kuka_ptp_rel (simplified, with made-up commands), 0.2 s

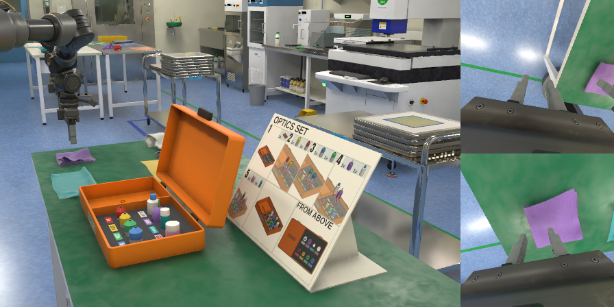R joints 92 -14 -123 73 -58 11 22, 499 56 67, 0 0 -100, -38 -93 0, 42. L joints 98 27 -119 87 -65 9 -52, 574 256 132, 0 0 -100, -37 -93 0, 36. Torso joints 788. Base. Camera -403 -1617 543, 69 67 -28, 69 -72 0

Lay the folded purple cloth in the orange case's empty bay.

R: PTP_REL {A1 -2.71, A2 -0.70, A3 0.44, A4 -2.98, A5 -0.79, A6 -1.28, A7 -1.95}
L: PTP_REL {A1 0.43, A2 0.04, A3 0.12, A4 0.27, A5 -0.33, A6 0.23, A7 0.17}
SET_torso({t1 -3.9})
